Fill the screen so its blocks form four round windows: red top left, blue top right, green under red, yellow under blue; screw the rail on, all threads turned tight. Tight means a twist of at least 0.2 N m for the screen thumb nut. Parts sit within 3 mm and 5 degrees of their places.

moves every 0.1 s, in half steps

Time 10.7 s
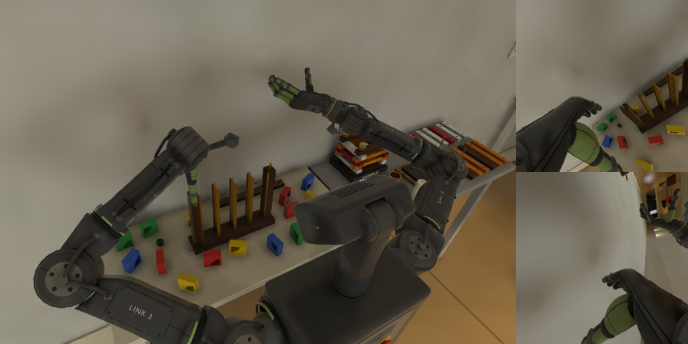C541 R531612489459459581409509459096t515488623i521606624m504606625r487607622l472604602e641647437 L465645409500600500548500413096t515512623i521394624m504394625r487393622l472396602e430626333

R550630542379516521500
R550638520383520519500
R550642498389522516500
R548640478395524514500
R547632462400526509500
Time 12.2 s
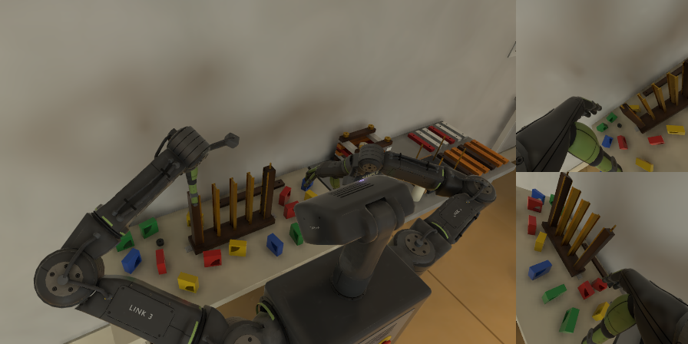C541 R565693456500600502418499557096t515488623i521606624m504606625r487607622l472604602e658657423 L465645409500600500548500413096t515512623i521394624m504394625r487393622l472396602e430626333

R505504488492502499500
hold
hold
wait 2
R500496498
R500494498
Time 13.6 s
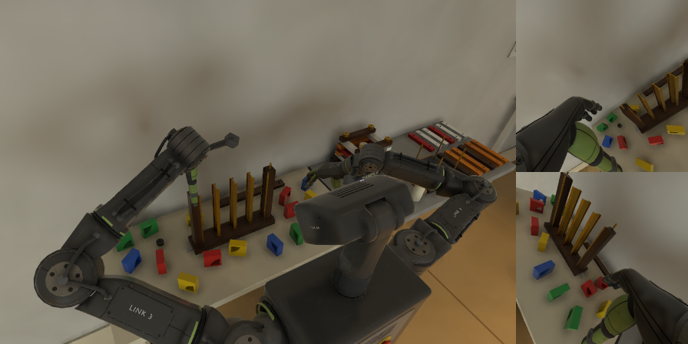C541 R565693456500600500418500558096t515488623i521606624m504606625r487607622l472604602e658657423 L465645409500600500548500413096t515512623i522395624m505394625r487415622l473406607e430626333

Li502500500r502555453l507562474
Lr504531452l505544455
Lr502506471l503515461
Lr500501488l501501480
Lr500500494l501500493
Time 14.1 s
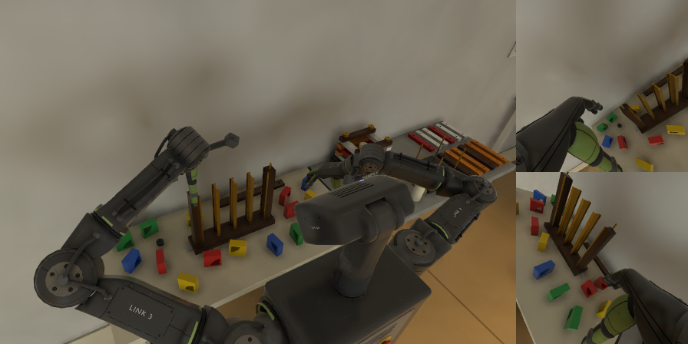C541 R565693456500600500418500558096t515488623i521606624m504606625r487607622l472604602e658657423 L465645409500600500548500413096t515512623i524395624m506394625r490460568l478461562e430626333

Lr500500497l501500496
Ri501500500r500494501l500499501
Ri502500500m501500500r500467498l502482507
Rm502500500r502438474l505451500
Ri502500500r502445453l507437474
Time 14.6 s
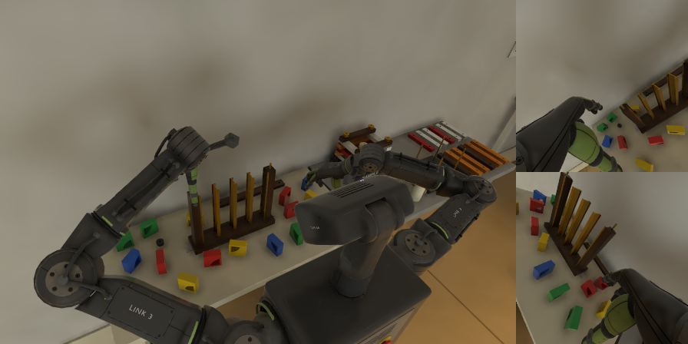C541 R565693456500600500418500558096t515488623i523606624m505606625r487556609l474569608e658657423 L465645409500600500548500413096t515512623i524395624m506394625r490460566l479461560e430626333

Rr503469452l505456454
Rl503484459
Rr500499491l500500480
Rl501500496
R498490496r501500498l501500498 L502496500500504500500t500490501i500514501m500511500
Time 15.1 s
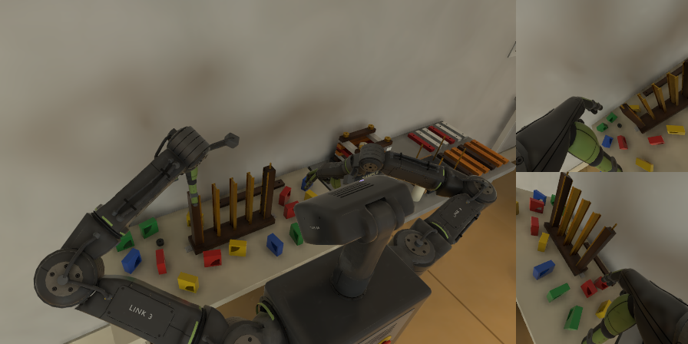C541 R565693456500600500418500558096t515488623i524605624m506606625r490540570l479538562e658657423 L465645409499600500548500412096t515512623i524395624m506394625r490460566l479461560e430626333

R498472496 L508490501500510500500t500488501i500515501m500512500
R497452492r500500498 L523494508500518500500t500487501i500513500m500512500
R495438486r500500498 L542512518500526500500t500488500i500511500m500512500
R494428480500502500500l500500499 L557534527500532500500t500487500i500512500m500512500
R496422474r500500498 L565550530500536500500t500488500i500512500m500512500
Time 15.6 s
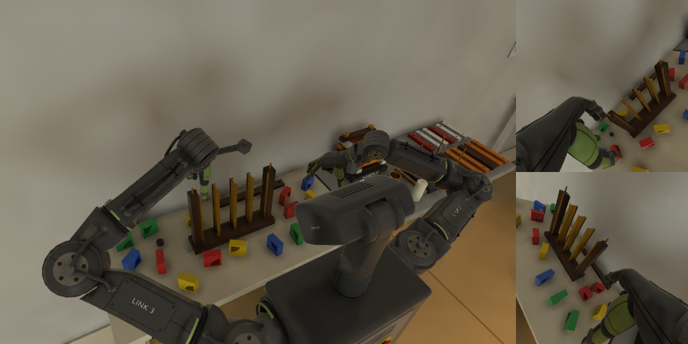C541 R564678452500600500419500558096t515488623i524605624m506606625r490540567l479539560e656654425 L475649414499600499527500404059t515491624i524419626m506415625r490460566l479461560e431627338

R494432480 L569558532502538498500t500489500i500510500m500512500
R488456497r500501499e481478516 L571562532502536498500t500490500i500505500m500510500e506522542
R487476507 L569562532500536500500t500497500i500504500m500505500e508522545
L569562530500536500500t500497500m500503500e510526549
L567560530502536498500t500499500i500502500e510530547
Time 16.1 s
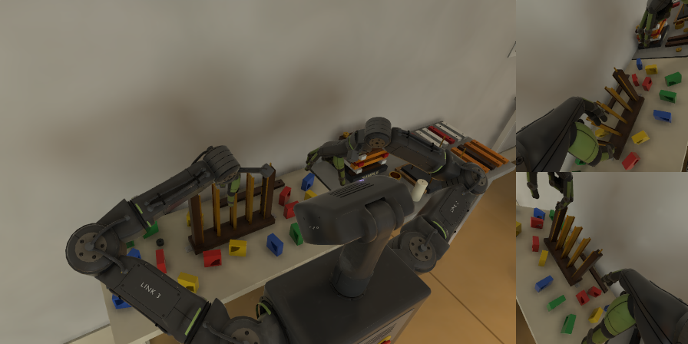C541 R562669452500600499419500558096t515488623i524605624m506606625r490540566l479539559e652650428 L495667423499600499492499400040t515481624i524427625m506426625r490460566l479461560e433634351

L565558528502536498500t500493499i499504499m500505499r500500498l500500499
L563554528502536500500t500498500i500501500m500501500r499500500l500501500
R500498498 L563552528502536500500i500499500r500500501l500500501
L563552528500536498500r500500501l500500501
L563550528500536498500t500501500
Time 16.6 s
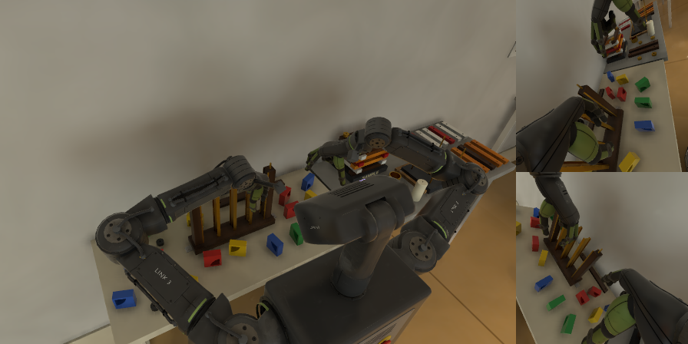C541 R562669452500600500419500558096t515488623i524605624m506606625r490540566l479539559e652650428 L513682432500600499458499409036t515479624i524428625m506428625r490460566l479461560e439643365

L563548528502536500500
L565548528502536500500e537530549
L565548528502536500500
L565546528502536500500
L563548528500536498500
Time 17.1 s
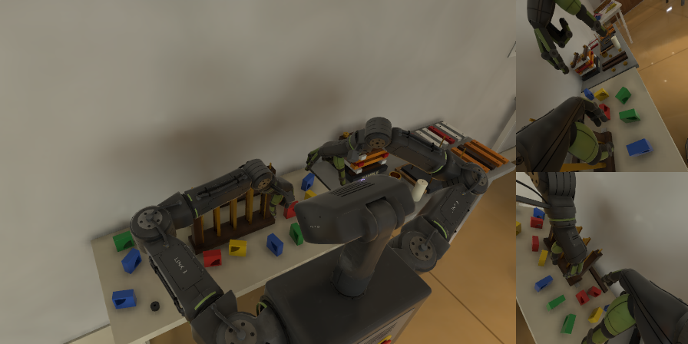C541 R562669452500600500419500558096t515488623i524605624m506606625r490540566l479539559e652649428 L531696441500600500429499430037t515479624i524427625m506428625r490460566l479461560e450653379

L563552530500536498500
L561558529502536500500
L556566523502534500500
L542564516502528500500
L523552508502520500500
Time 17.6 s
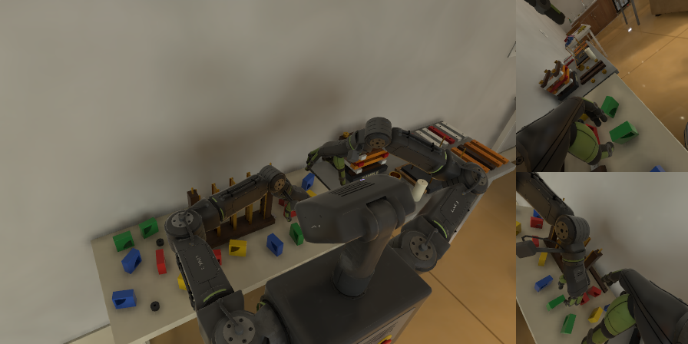C541 R563669453500600500419500558096t515488623i524605624m506606625r490540566l479539559e652649428 L546713448500600499411500454037t515479624i524427625m506428625r490460566l479461560e465666389

L508534503502510500500e514520505
L500516500502504498500e504506502
L500504498
L498500498500500500500
hold
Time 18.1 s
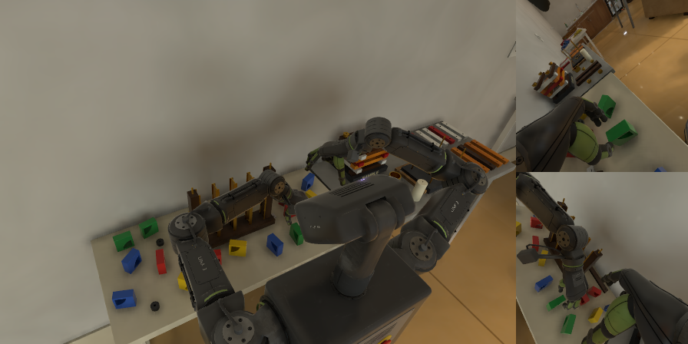C541 R562669452500600500419500558096t515488623i524605624m506606625r490540566l479539559e652649429 L546717448500600500410500457037t515479624i524427625m506428625r490460566l479461560e467669390

hold
L500496496
Rt502509502i498510496m498489501r499498495l500499495
Rt503515503i499508497m498486502
Rt504530504i500506498m497486501r500498495
Rt503532501i501505497m498486499r500499496
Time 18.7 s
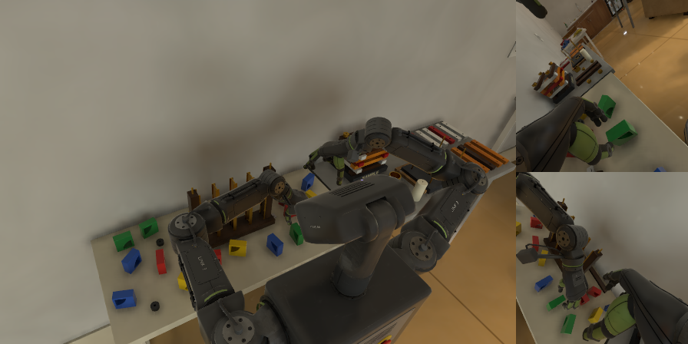C541 R562669452500600500419500558085t518503626i523613621m504593627r490538561l479538555e652650429 L546717448500600500410500457037t515479624i524427625m506428625r490460566l479461560e467669390

Rt503534497i501505497m500486499 L500498498
Rt504533492m502487498
Rt504532488i501506497m502487497
Rt504529485m501487497
Rt504527481i501505497m500487496
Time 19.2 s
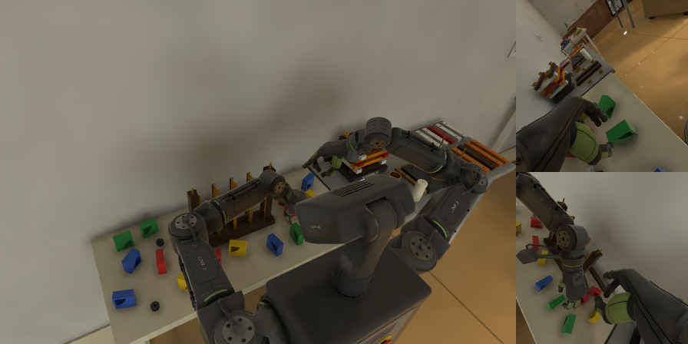C541 R562669452500600500419500558025t524555616i524618619m505572623r490538559l479538554e652650429 L546717448500600500410500457037t515479624i524427625m506428625r490460566l479461560e467669390

Rt504523479i501505497m500488495
Rt503520478i500505497m500488495
Rm500489494
Rt501507491i500505496m500489493
Ri501505497m500490493 L500504498
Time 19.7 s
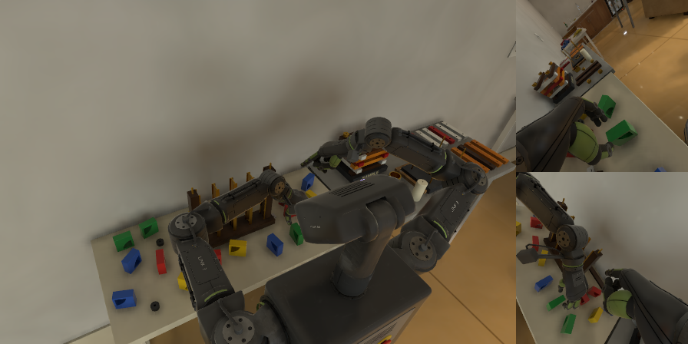C541 R562669452500600500419500558000t528583589i524623616m505553615r490538559l479538554e652650428 L547717448500600500410500457037t515479624i524427625m506428625r490460566l479461560e467669390

Ri501505497m500490493 L498516498500498500500
Rm501491492 L498524498
Ri500505496m500491492 L498526498500498500500
Ri500505496m500492491 L500526498
Ri500505496m500493491 L500524496
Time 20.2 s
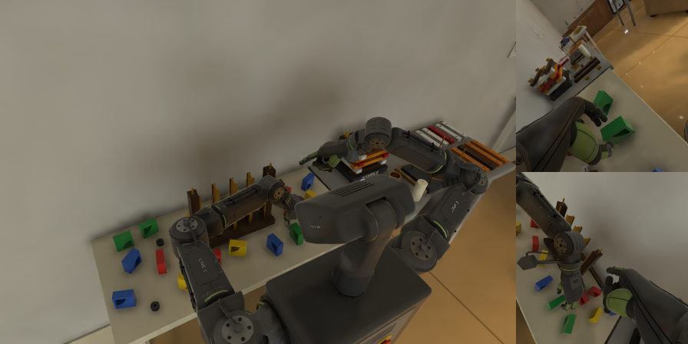C541 R562669452500600500419500558000t528584587i525630611m505539602r490538559l479538554e652650428 L546723448500600500410500456037t515479624i524427625m506428625r490460566l479461560e467673389

Ri501505495m500493491 L500518496
Ri501504495m500494490
Ri501505495m500495490
Ri501508492m500495490
Ri501508492m500497492
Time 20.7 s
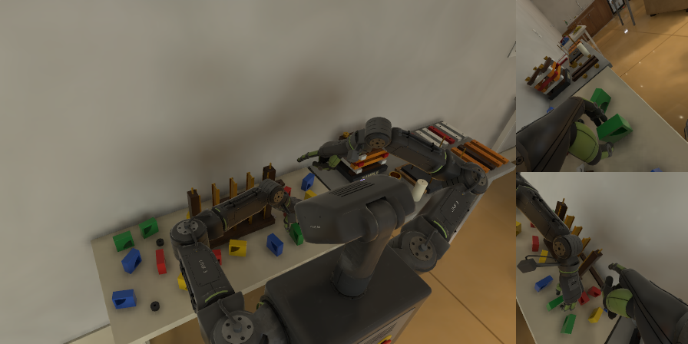C541 R562669452500600500419500558000t528584587i526638603m505529587r490538559l479538554e652650428 L546726448500600500410500456037t515479624i524427625m506428625r490460566l479461560e467674389

Rm500499493
hold
Rm501501496 L500496496
Rm501502496
L498496498
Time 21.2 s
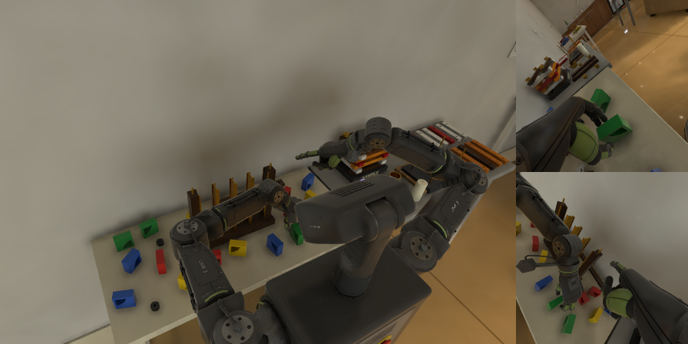C541 R562669452500600500419500558000t528584587i527643597m506529578r490538559l479538554e652650428 L546726448500600500410500456037t515479624i524427625m506428625r490460566l479461560e467674389

Rm500502497
Rm500502497
Rm500502497 Lt500495500i500505500m500505500
Rm500502497 Lt500488500i500512500m500512500
Rm500502497 Lt500488500i500512500m500512500
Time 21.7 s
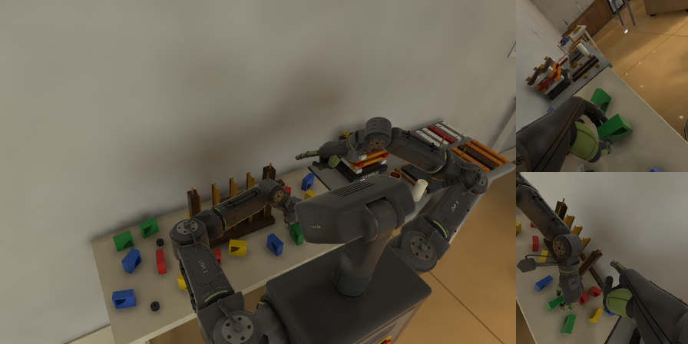C541 R562669452500600500419500558000t528584587i527643597m506533572r490538559l479538554e652650428 L546726448500600500410500456023t515472624i524435626m506435626r490460566l479461560e467674389

Rm500502497 Lt500497499i500502499m500502499l500500499
Rm500502497 Lt501489496i499503498m500504497r500500498l500500498
Rm500502497 Lt502478492i498508496m500508495r500500497l501500497
Rm500502498 L500496498t503473490i498513496m500512495r500500497
R500490500502506500500m500502498 L500482498t502475491r500500497l501499497
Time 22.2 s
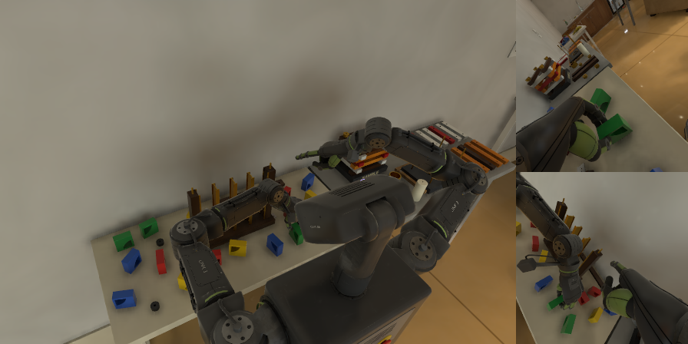C541 R562669453500600500419500559000t528584587i527643597m506536568r490538559l479538554e652650428 L546725448500600500410500456019t515469623i523436625m506436625r490460563l479461557e467674389

R500480504504514502500m500502498 L500464496m499513495r500500497
R501468506504522502500m500502498 L498446496500496500500r500500497l501500498
R501460508506530499500m500502498 L493432495500490500500r500500497l500500498
R497456508508534499500m500502498 L479418490500480500500e475442494
R494454505508534501500m500502498 L463410485498472500500m500512495r500499497l500500498
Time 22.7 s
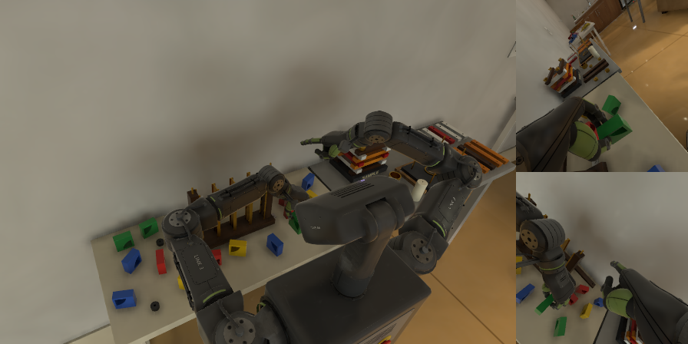C541 R562660456500600505437496577000t528584587i527643597m506539565r490538559l479538554e648646431 L543708447500600500416500446018t515470624i523436625m506436625r490460559l479460554e463664388

R488456495506534499500 L452414480498468498500
R481460486506536499500e458452520 L446424477498464498500l500499498
R469470469508532499500e449446519 L440436475498464498500
R457480450508528499500 L440442477498464498500r499499499
R446494433508520499500e429440516 L440448479498464498500
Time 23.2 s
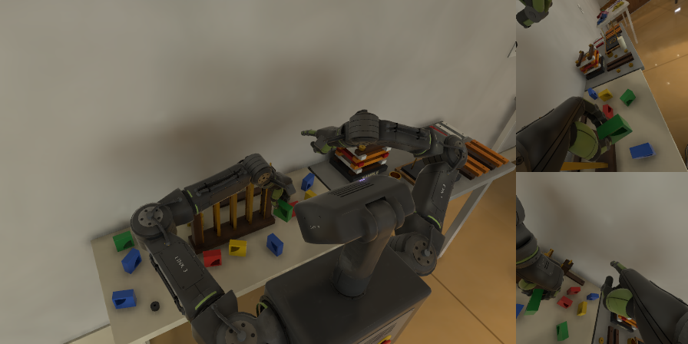C541 R554652448502599512462490592000t528584587i527643597m506540564r490538559l479538554e635633437 L528690441502600498438500421018t515470624i523436625m506436625r490459557l478459552e450650379

R437508421506512501500e430424500 L438448481498464498500r500499499l500499499
R434520418504506502500e431424492 L438450481498464496500
R436528417504500502500e425430487 L438450481498464496500
R437534421502496504500e420438483 L436452486498464498500
R435538426502494504500e412450486 L437452488500464498500
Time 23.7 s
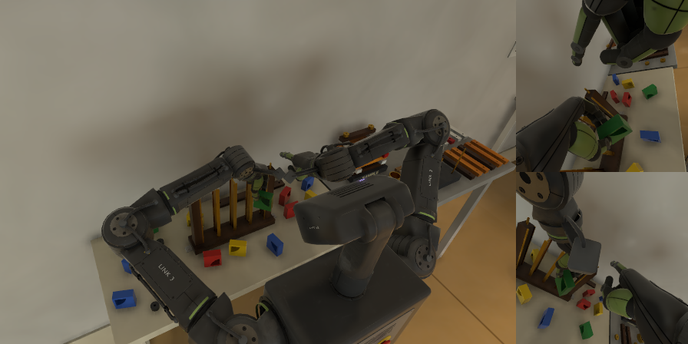C541 R536659427501599517464484592000t528584587i527643597m506540564r490538559l479538554e614613435 L510676437506600498469500405018t515470624i523436625m506436625r490458556l478458551e441642368

R435544430502492504500 L435452490500464498500
R434548434502490504500 L433452490498464498500
R433552442502488504500 L433454492498464498500
R431558450503486506500 L433454494500464498500
R432564462501484506500 L431454496500464498500
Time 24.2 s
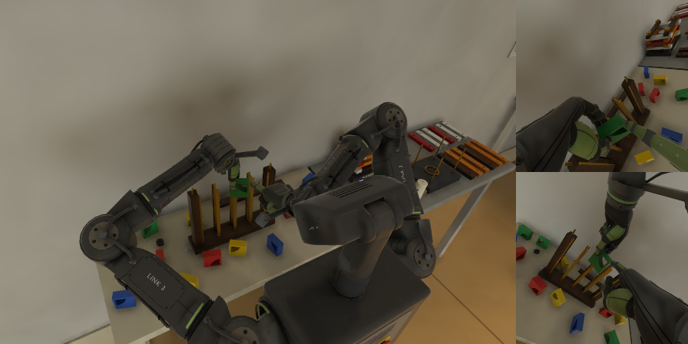C541 R517675411495598520455480587000t528584587i527643597m506540564r490538559l479538554e585609432 L491664436509600500504500400018t515470624i523436625m506436625r490458556l478458551e436635358

R433568472501484506500e415526496 L429456496500464498500
R432572486503484506500e424542507 L430460498500464498500
R434574500503482506500e437560516 L430466498502464498500
R435572518503484508500e455560518 L436482500502464498500
R440566529503486508500e471552517 L444496501500466500500
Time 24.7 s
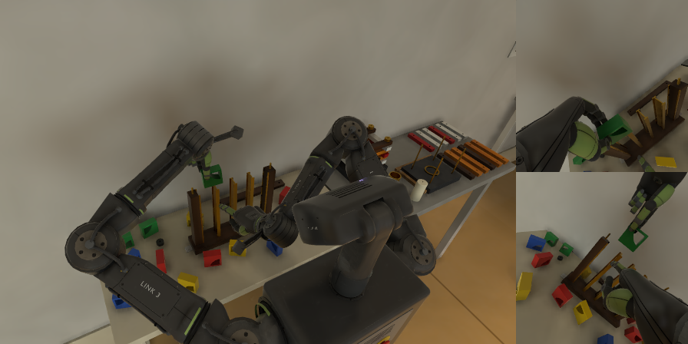C541 R498695411487597520443476579000t528584587i527643597m506540564r490538559l479538554e565621434 L472656436511599505538500408018t515470624i523436625m506436625r490458556l478458551e434632351

R455546534503490506500 L464512499500474500500
R473524533 L484520499500484500500
R488506521 L496518498500492500500
R499500508500500502500 L502510498
hold
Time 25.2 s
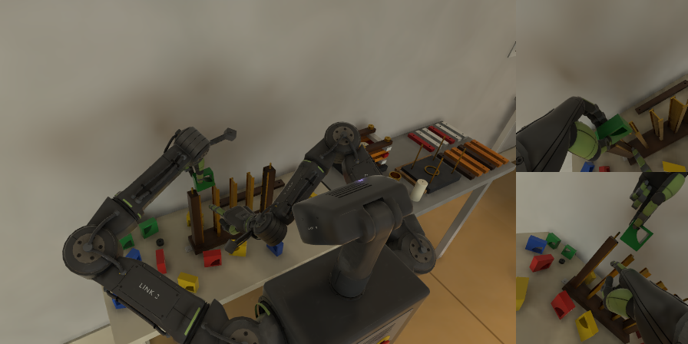C541 R492700416485597520441474577000t528584587i527643597m506540564r490538559l479538554e563627437 L467661436511599506548500412018t515470624i523436625m506436625r490458556l478458551e433633349

hold
hold
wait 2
R504498500 L506498501
hold
L506496501500498500500
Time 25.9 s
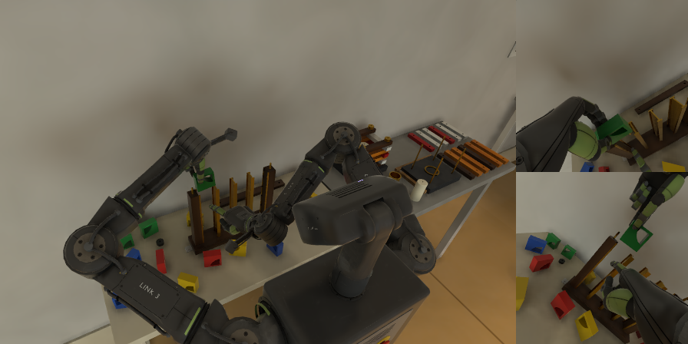C541 R492700417485597521441474577000t528584587i527643597m506540564r490538559l479538554e563627437 L468661436511599506548500412018t515470624i523436625m506436625r490458556l478458551e433633350

L504496500
hold
hold
R497496508 L502504500502502498500
R488494521 L502512502504504496500
R484494528 L502514502504504496500e491510491
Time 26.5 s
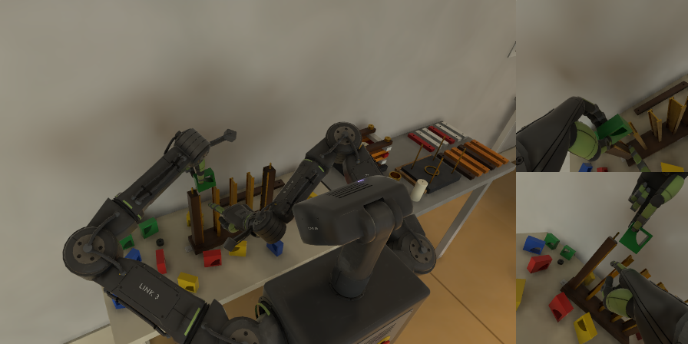C541 R490700419485597521441474577000t528584587i527643597m506540564r490538559l479538554e564628437 L468662437513599507547500412018t515470624i523436625m506436625r490458556l478458551e432635349

R484496526 L502510500e495504492
R490496519 L500506498
L498504496
L502502498498500504500
R502498498 L508504499495500509500
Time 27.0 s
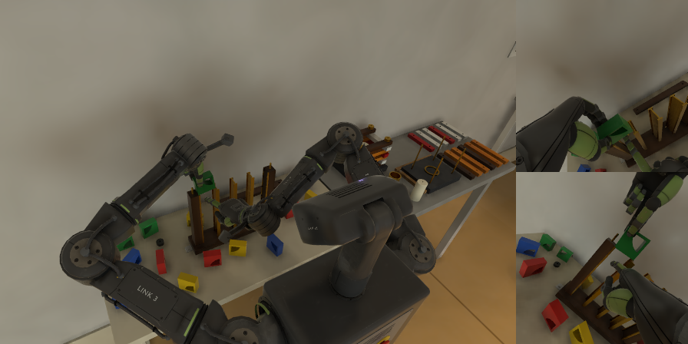C541 R488700423485597520441474577000t528584587i527643597m506540564r490538559l479538554e565628438 L467665437513599507546500411018t515469624i523436625m506436625r490458556l478458551e432635348

L510504503493500513500
L510504505493500515500
L510504503495500510500
L508500501496500504500
L504498500
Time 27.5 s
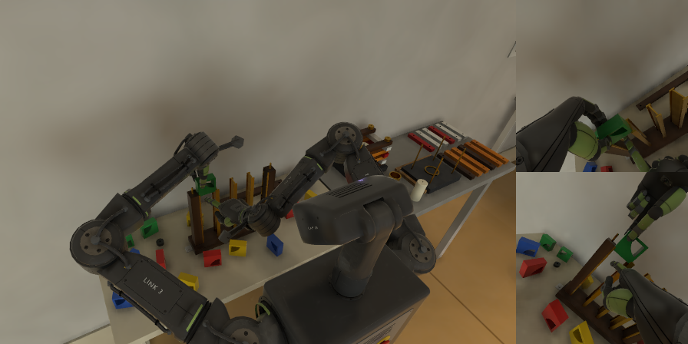C541 R488700423485597520441474577000t528584587i527643597m506540564r490538559l479538554e565628438 L469666437504600502546500411018t515469624i523436625m506436625r490458556l478458551e434633353

hold
hold
hold
L504510500
L504524500
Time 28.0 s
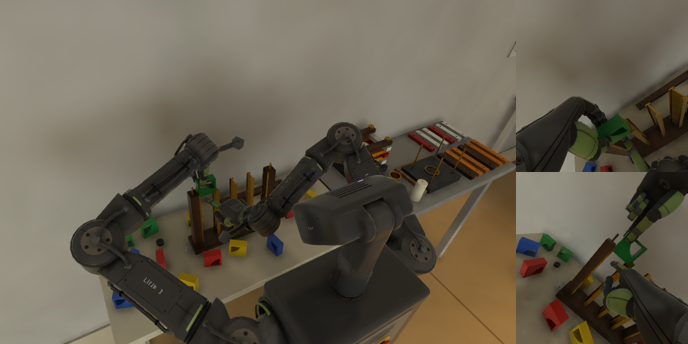C541 R488700423485597521441474577000t528584587i527643597m506540564r490538559l479538554e565628438 L469668437504600502546500411018t515469624i523436625m506436625r490458556l478458551e434634353

L502526498
L502520498
L502510500
hold
Ri499502497
Ri499503495
